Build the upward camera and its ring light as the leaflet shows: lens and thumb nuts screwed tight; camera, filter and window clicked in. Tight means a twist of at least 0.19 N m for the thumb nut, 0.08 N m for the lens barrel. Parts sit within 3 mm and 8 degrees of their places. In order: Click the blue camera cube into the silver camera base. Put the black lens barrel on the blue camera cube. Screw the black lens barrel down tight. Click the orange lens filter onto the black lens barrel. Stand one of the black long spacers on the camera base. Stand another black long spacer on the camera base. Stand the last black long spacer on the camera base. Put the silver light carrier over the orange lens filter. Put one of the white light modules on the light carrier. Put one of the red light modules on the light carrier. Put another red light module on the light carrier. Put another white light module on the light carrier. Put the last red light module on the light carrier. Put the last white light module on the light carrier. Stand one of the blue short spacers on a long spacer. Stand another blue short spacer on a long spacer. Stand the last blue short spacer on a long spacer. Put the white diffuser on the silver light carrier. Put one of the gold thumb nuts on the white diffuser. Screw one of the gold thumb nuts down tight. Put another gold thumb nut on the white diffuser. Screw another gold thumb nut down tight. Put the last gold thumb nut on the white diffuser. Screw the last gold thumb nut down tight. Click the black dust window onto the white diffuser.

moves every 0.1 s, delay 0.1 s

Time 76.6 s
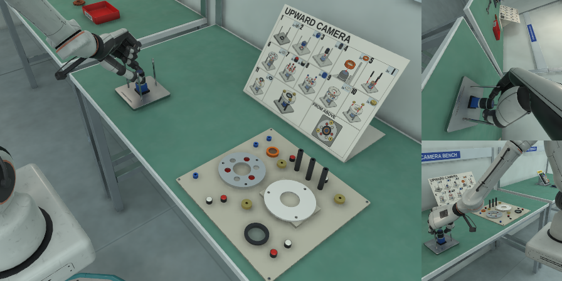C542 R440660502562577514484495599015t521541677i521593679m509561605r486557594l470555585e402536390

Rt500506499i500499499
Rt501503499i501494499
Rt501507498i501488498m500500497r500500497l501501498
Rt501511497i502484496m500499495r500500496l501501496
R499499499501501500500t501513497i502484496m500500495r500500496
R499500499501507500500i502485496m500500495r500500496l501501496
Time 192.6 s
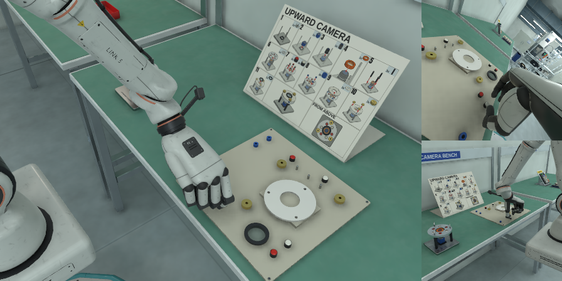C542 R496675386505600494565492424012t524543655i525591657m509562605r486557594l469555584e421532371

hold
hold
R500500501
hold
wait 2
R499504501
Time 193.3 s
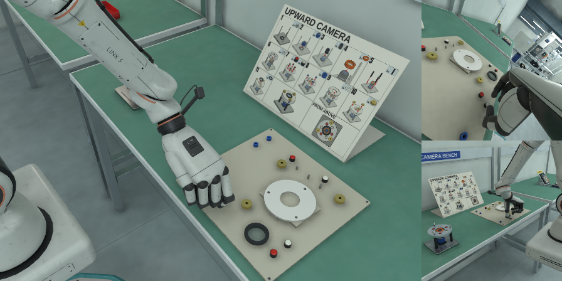C542 R496675386506600494565491424012t524543655i525591657m509562605r486557594l469555584e421532371

R499509502
R499509501
R499506499
hold
hold
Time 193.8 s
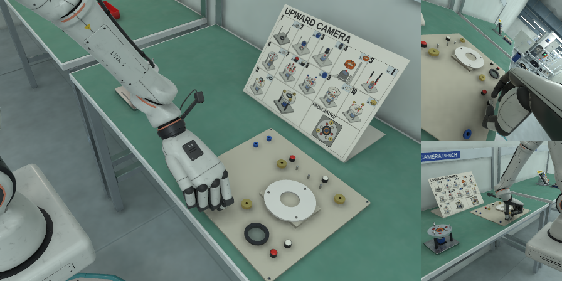C542 R495679387506600494565491424012t524543655i525591657m509562605r486557594l469555584e423533374

hold
R500500500
Rt500503500i500497500
Rt500505500i500495500
Ri500495500
Rt500503500i501494500
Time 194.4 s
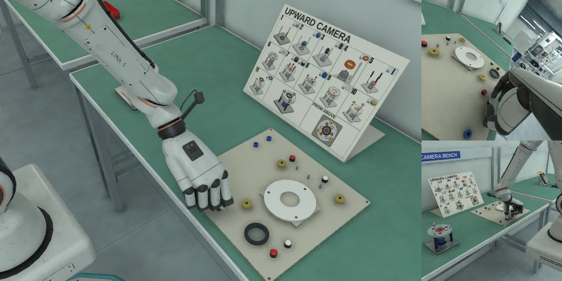C542 R496679387506600494565492424006t524547655i525587657m509561605r486557594l469555584e423533374

Rt500502500i501494500
Rt500502500i501494500
Rt500503500i500494500
Rt500504500i500494500
Rt500501499i500498499
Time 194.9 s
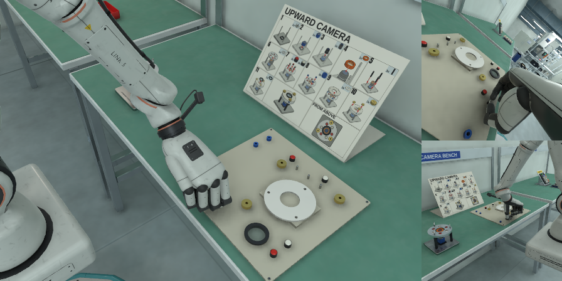C542 R496678387506600494565491424000t524550655i526580658m509561605r486557594l469555584e423533374

Ri501498497m500501497r500500497l501501498
Rt501502498m500500496r500500496l501501496
Rt501504499i501496499m500500495r500500496
Rm500500496r500500496l500501497
hold
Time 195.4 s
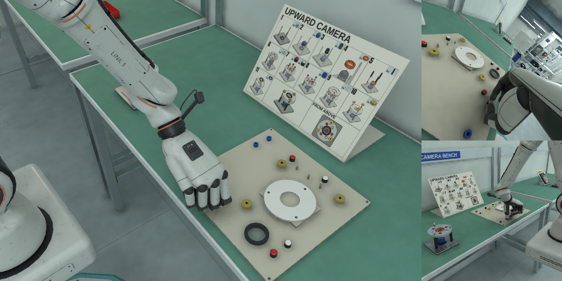C542 R496678387506600494565491424000t524550655i526579657m509562600r486557589l470556580e423533374

Rm500500498r499501497l500500498
R500499499
R500495499
R499489500
R496483506
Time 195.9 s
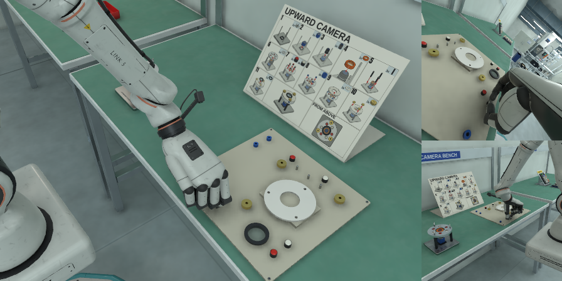C542 R496677387506600494565492424000t524549656i526579658m509562598r486558586l469557578e422532372

R494480515
R490483526
R486489536
R482491544
R481491547
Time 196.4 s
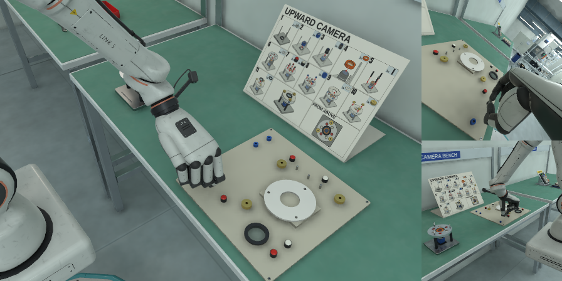C542 R490669400506600493564491424000t524550656i526579658m509562598r486558586l469557578e417532375

R481491549
R480491549
R480491550
R480491550
R481491549
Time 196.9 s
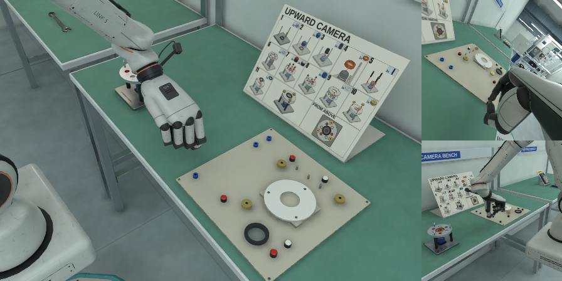C542 R480664427506600493564490424000t524550656i526579658m509562598r486558586l469557578e415536387

R481491548501499501500
R480491549
R480490550
R480490549
R480491548
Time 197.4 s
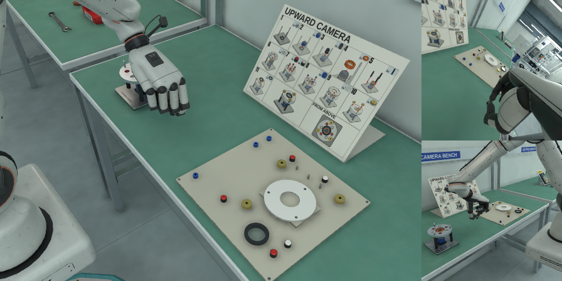C542 R469658454506600493565490424000t524550656i526579658m509562598r486558586l469557578e413543400

R481491548
R481491549
R481491548
R481491547
R481490547
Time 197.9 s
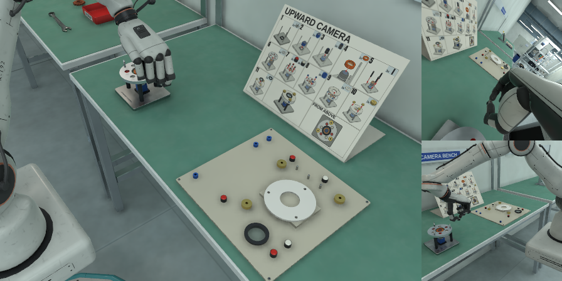C542 R458653481506600492565490424000t524550656i526579658m509562598r486558586l469557578e410557416

R482492545
R485497538
R489503528
R493510517
R498515506
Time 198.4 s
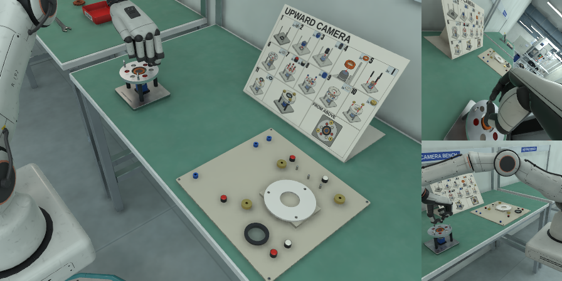C542 R450652502506600492565491424000t524550656i526579658m509562597r486558586l469557578e407575428

R501511501
hold
hold
hold
hold
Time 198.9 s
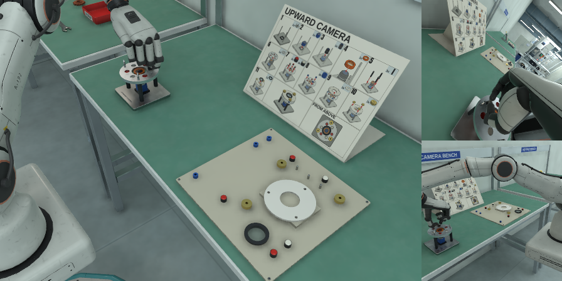C542 R450656503506600493565491425000t524550656i526579658m509562597r486558586l469557578e407575429

hold
R500498498
R500498497
hold
hold
hold
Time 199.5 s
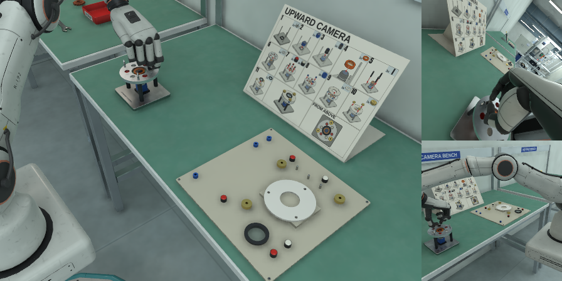C542 R450655503506600493565491425000t524550656i526579658m509562597r486558586l469557578e407575429

R501499499
R502500498
R501501498
R500502498
R500503499
R500503499
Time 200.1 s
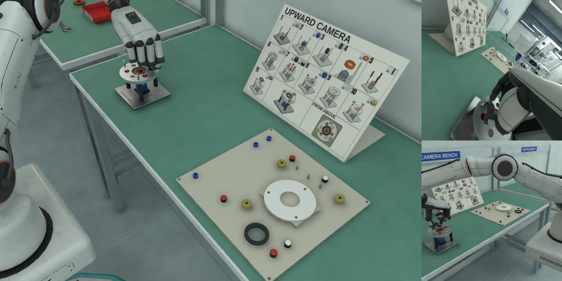C542 R451657503506600493565491425000t524550656i526579658m509562597r486558586l469557578e408575429

hold
hold
hold
Rt500502499i500498499
R500499498500501500500t500500499i500499500
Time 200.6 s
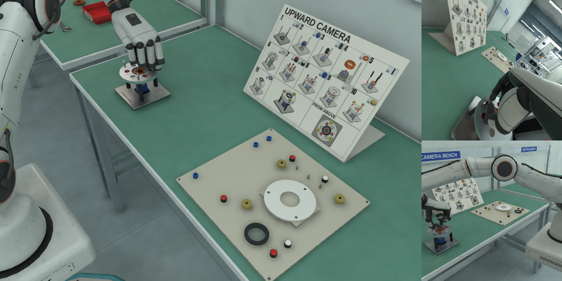C542 R451657503506600493565491425000t524550655i526579658m509562597r486558586l469557578e408576429

R500499498500500500500t500499500i500501500
R500498499t500498500i500502500
R500493499t500497501i500504500
R500488497t500493500i499509499m500500503r500500503l500500502
R502483493t500493499i498510499l501498504
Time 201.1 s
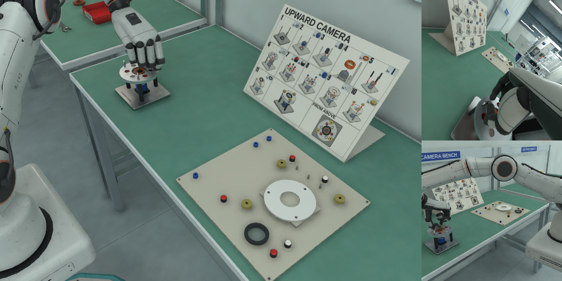C542 R451656503506600493565491425004t524547656i526582658m509562598r486558586l469557578e408574428

R505481487t500497499m500500506r500500503l501498504
R510488478i499502500m500500505r500500503l501499503
R514498469r500500503l501500502
R519505460r500500503l500501502
R522505454
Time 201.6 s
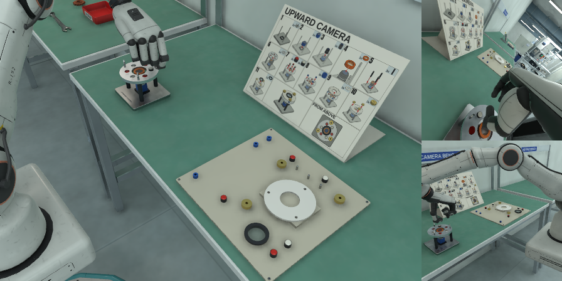C542 R456651492506600494565492425012t524542655i524591657m509562605r486558592l470555584e410560418

R522506451
R522506451
R523506450m500500501l501500500
R523506450
R523506450
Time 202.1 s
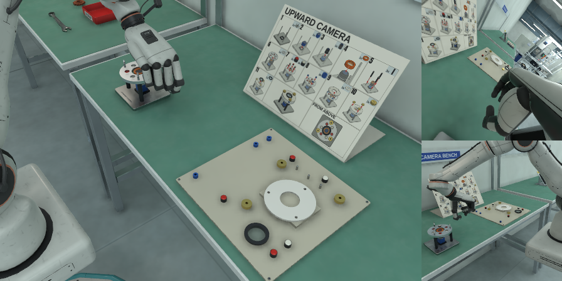C542 R468656465505600494565492425012t524542655i524591657m509561605r486558593l470556585e414545402

R522506451499501499500
R522506451
R523507451
R524507450
R523506451
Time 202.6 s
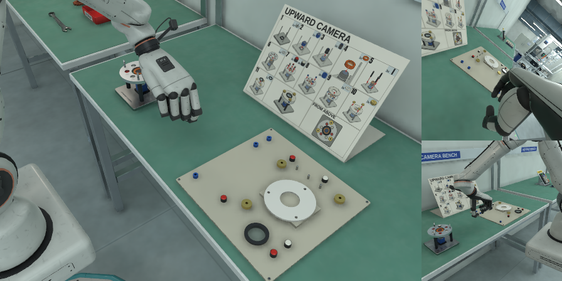C542 R481660438505600494565492424012t524542655i524591657m509561605r486558593l470556584e416537389

R524506450
R523507451
R524507450
R524507449
R524507450
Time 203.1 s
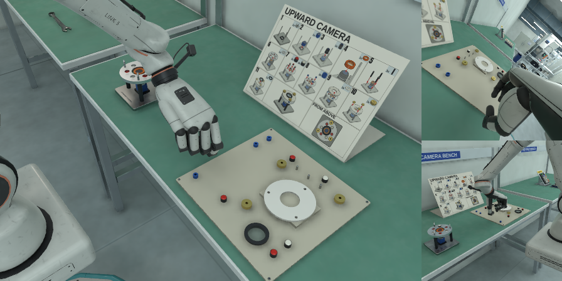C542 R493665412505600495565493424012t524542655i524591657m509561605r486558593l470556584e419533377

R523507451
R520507458
R517509465
R511513479
R505516490
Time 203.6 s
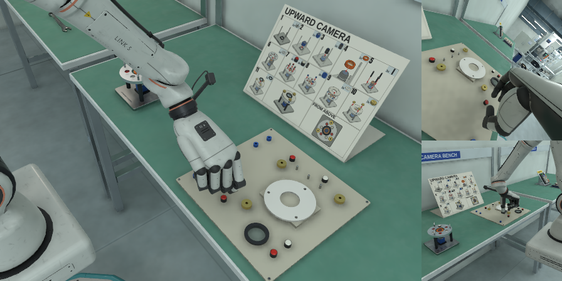C542 R503670389505600495565493424012t524543655i524591657m509561605r486558593l470556584e423532371

R502511497
hold
hold
hold
hold
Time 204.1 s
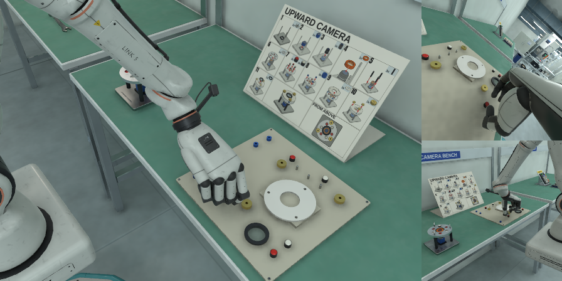C542 R504674388506600493565491424012t524542655i524591657m509561605r486558593l470556584e425533373

hold
hold
R499500500
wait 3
R500505499
R501510499
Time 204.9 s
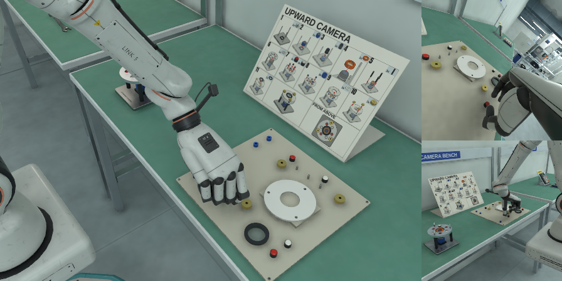C542 R504674388506600493565491424012t524542655i524591657m509561605r486558593l470556584e426534374

R501510499
R500507499
R499503499500499500500
hold
R500499499500500500500
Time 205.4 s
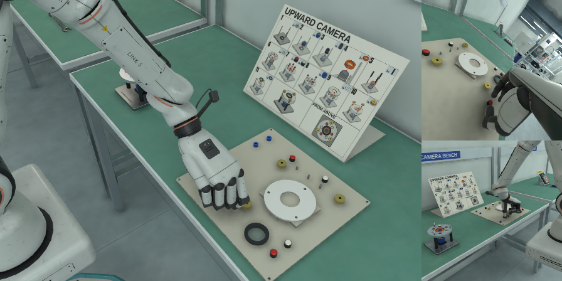C542 R504678388506600493565491425012t524542655i524591657m509561605r486558593l470556585e428535375

hold
Rt500503500i500496499
Rt500505500i501494500
hold
Rt500503500i501495500
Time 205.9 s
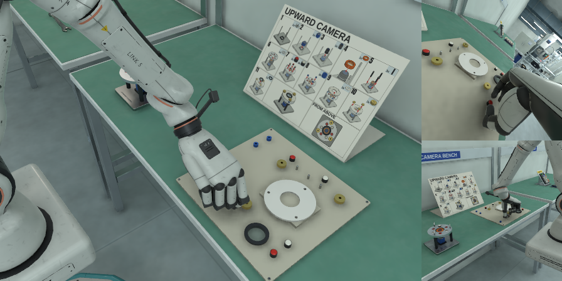C542 R505678388506600493565491425006t524546655i525586657m509561605r486558593l470556584e428535375

Rt500502500i500494500
Rt500502500i500494500
Rt500503500i501494500
Rt500504500i501494500
Rt500500499i500498499
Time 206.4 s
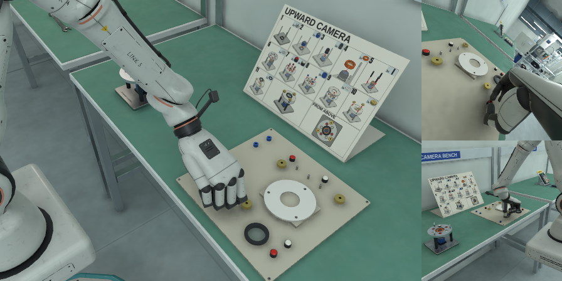C542 R505678388506600493565491425000t524549655i526579658m509561605r486558593l470556585e428535375

Rt500502498i500497497m500500498r500500498l500500498
Ri500498498m500500496r500500496l500500496
Rt501504499i501497499m500499495r500500496
Rm500500496r500501496l501501497
Rm500500496r500501497l501501497
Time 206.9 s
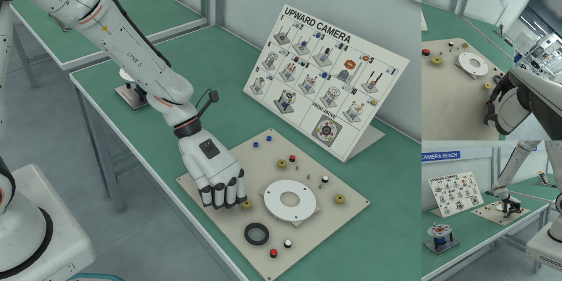C542 R505678388506600493565491425000t524549655i526579657m509561601r486558589l469556581e428535375

hold
hold
R499495500
R499489501
R497481504
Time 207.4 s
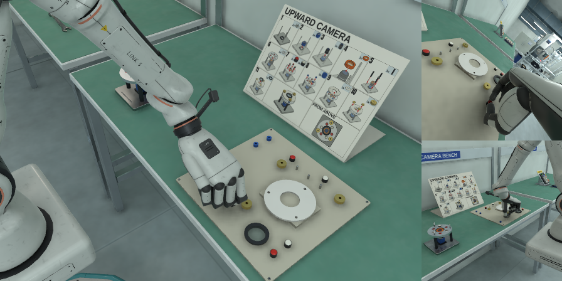C542 R504677388506600493565491425000t525549655i526579658m509561598r486558587l470557578e426534374

R494476510
R488480521
R482487532
R478491540
R475491545
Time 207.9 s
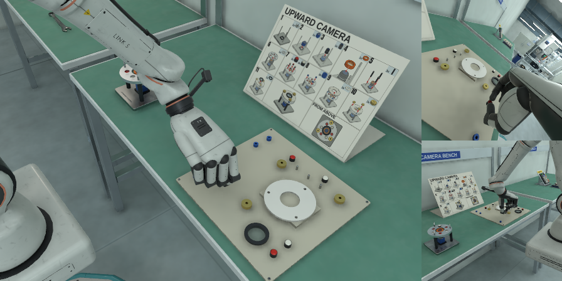C542 R498667399507600493565491425000t525549655i526579658m509561598r486558587l470557578e420533375

R474491545
R474491546
R474491546
R474490546
R474490546
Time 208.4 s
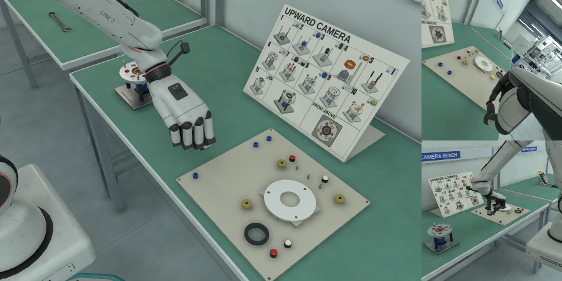C542 R484662425507599493565490425000t525549655i526579658m509561598r486558587l470557578e416535385

R474491546
R474491546
R474491546
R474490547
R475490545
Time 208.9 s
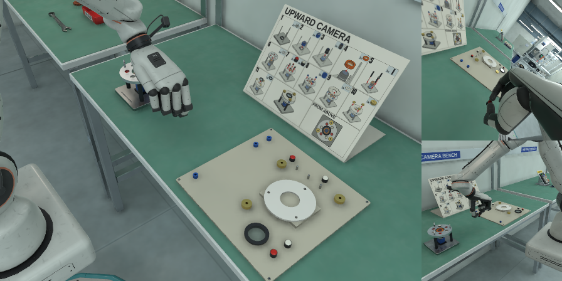C542 R470657451507599492565490424000t525549655i526579658m509561598r486558587l470557578e412541397

R475490545
R474491545
R474491546
R475490545
R476491543
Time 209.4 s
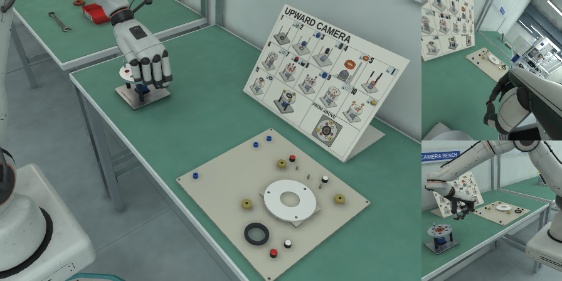C542 R456651476506600492565490424000t525549655i526579658m509561598r486558587l470557578e408552411

R478493539
R482501531
R488509521
R494515511
R498516504
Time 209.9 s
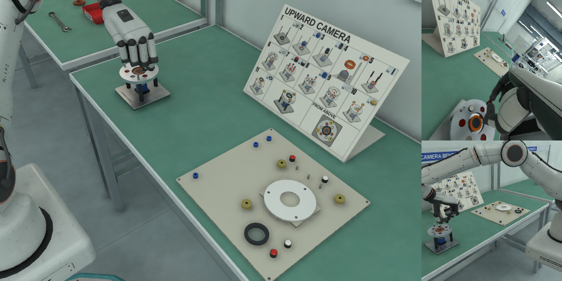C542 R447651493506600492565490424000t525549655i526579658m509561598r486558587l470557578e406564422

R500510499
hold
hold
R500499499
hold
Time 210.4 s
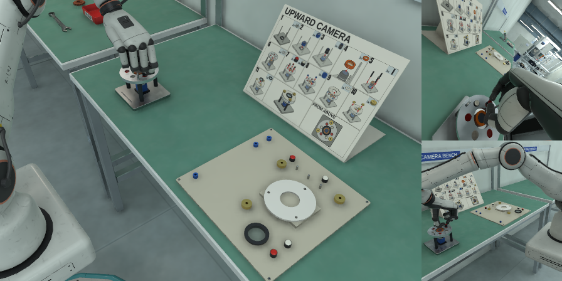C542 R447655494506600493565491425000t525549655i526579658m509561598r486558587l470557578e406564422

R500502499
R500504498
R500504498
R500503499
hold
hold
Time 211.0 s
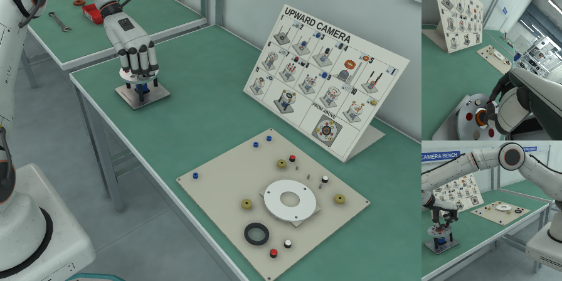C542 R447657494506600493565491425000t525549655i526579658m509561598r486558587l470557578e406565423

hold
hold
hold
R500499498
hold
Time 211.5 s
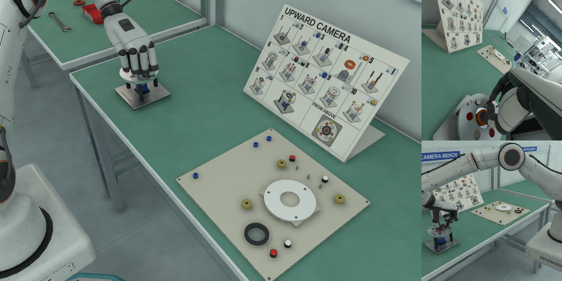C542 R447657494506600493565491425000t525549655i526579658m509561598r486558587l470557578e406565423

hold
R499498498
hold
Rt501503499i500497499m500501499
Rt500501500i500499500m500501500
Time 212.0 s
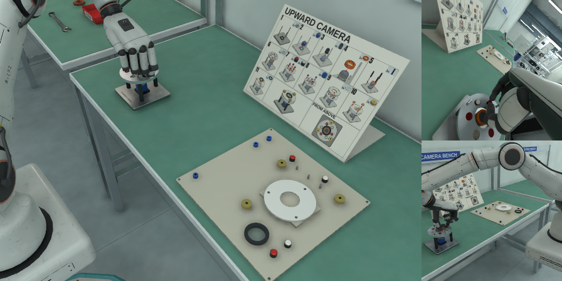C542 R447657494506600493565491425000t525549655i526579658m509562597r486558587l470557578e406564423

Rt500499500i500501500m500499500
Rt500498500i500502500m500499501
Rt500497500i500503500
R500494499t500494500i499509499m500500503r500500503l500500502
R501488498t500493500i499510499m499501505
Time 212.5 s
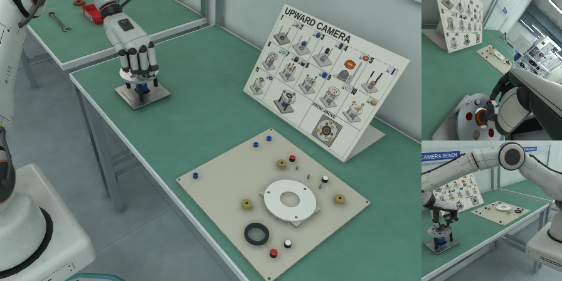C542 R447657494506600493565491425005t525545655i526583658m510561599r486558587l470557579e406564422

R505482495t500497499i499507499m499501506r500500503l500500502
R511480491r500500503l500500502
R520488486500499500500i499501500m500500502r500500503l500500502
R528499480500498500500m500500501l500500502
R537505474500497500500m500500501r500499502
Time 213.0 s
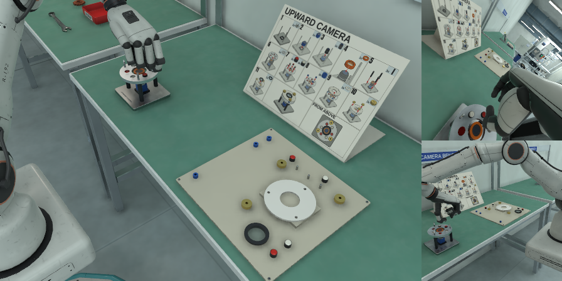C542 R455651488506600493566491426012t525542654i525591657m509562605r486558592l469557583e409558417

R542506470500497500500l501499501
R544506469500497500500l501499501
R544506469500497499500l501499501
R544507469500497499500
R545507469500497499500
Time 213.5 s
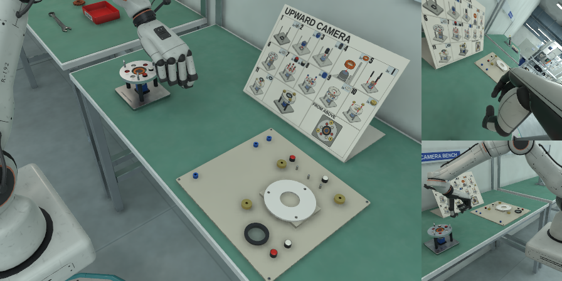C542 R479655472505600494571492430012t525542654i524591657m509562605r486557594l470555584e417550408

R545507468500497499500
R544507469500497499500
R545506468500497499500
R545506468500497499500
R545507469500497499500
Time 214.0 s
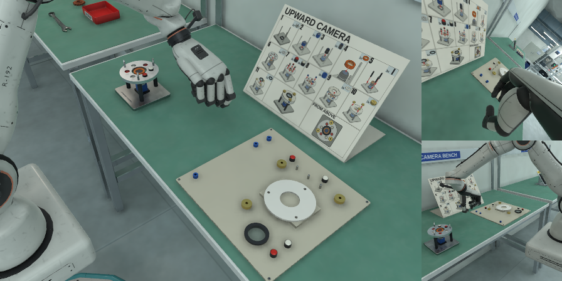C542 R504660455505600495575493434012t525542654i524591657m509562605r486557594l470555584e426547400

R545507469500497498500
R546507468500497498500
R545507468500497499500
R545507469500497499500
R544507470500497498500
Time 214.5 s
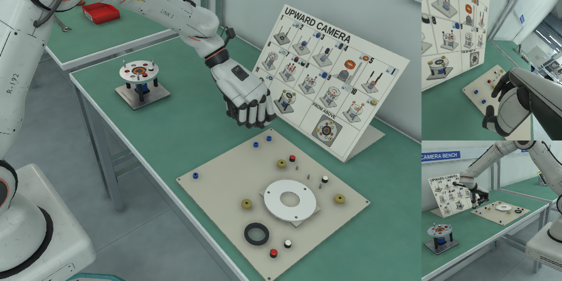C542 R528664438505600495579493439012t525542654i524591657m509562605r486557594l470555584e437548394

R544507470500497498500
R543507470500497499500
R537508473500497499500
R530509478500498498500
R519513486
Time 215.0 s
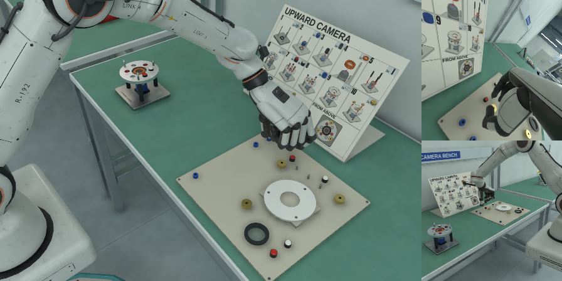C542 R550669423506600495582493443012t525542654i524591657m509562605r486557594l470555584e447552389

R509516494
R503511498
hold
hold
hold
